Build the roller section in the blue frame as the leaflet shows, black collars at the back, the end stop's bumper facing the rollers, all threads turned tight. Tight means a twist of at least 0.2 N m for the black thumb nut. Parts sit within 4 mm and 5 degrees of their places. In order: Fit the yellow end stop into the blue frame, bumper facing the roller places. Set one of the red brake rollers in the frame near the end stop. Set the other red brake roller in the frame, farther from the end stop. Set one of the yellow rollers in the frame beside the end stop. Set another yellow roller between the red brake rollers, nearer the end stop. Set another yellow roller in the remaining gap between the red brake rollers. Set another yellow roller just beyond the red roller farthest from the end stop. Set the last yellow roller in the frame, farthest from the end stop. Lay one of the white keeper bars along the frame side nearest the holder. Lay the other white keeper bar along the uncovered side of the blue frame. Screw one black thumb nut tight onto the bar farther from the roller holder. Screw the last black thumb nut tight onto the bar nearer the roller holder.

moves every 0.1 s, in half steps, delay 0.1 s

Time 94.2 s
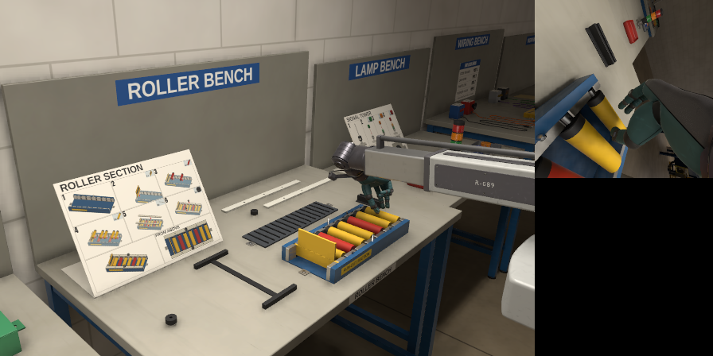C521 R596654606535589469566500575036t515522622i524573623m506573623r491531578l482532569e579607580

R500470500
R498486501
hold
hold
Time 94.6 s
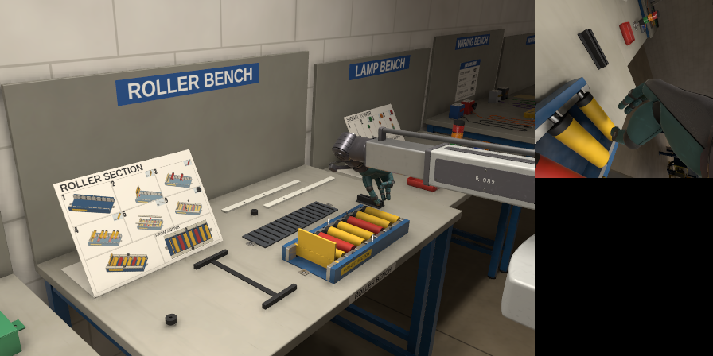C521 R596648606535588469566500575036t515522622i524573623m506573623r491531578l482532570e579601580

hold
B501496500
B505486500
B511473500
B516461500
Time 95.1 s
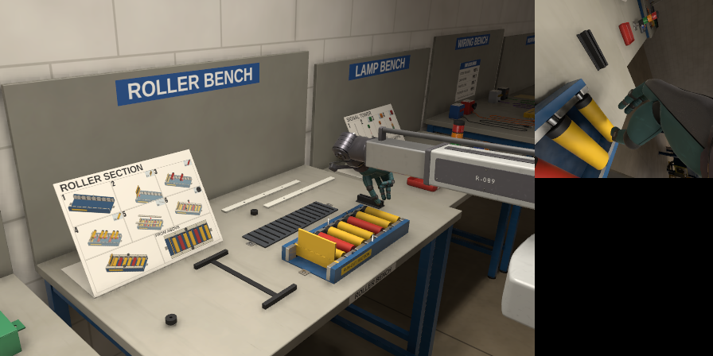C521 R596648608535589469566500575036t515522622i524573623m506573623r491531578l482532570e580601582

B520452500
B521448500
B520450500
B517456500
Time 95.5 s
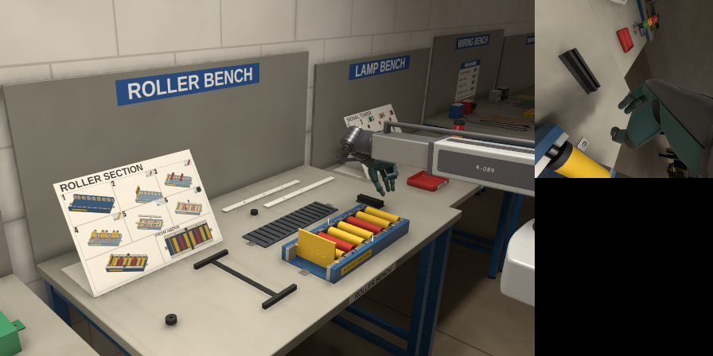C521 R605649629535588469566500575036t515522622i524573623m506573623r491531578l482532570e589601602

B513465500
B508479500
hold
hold
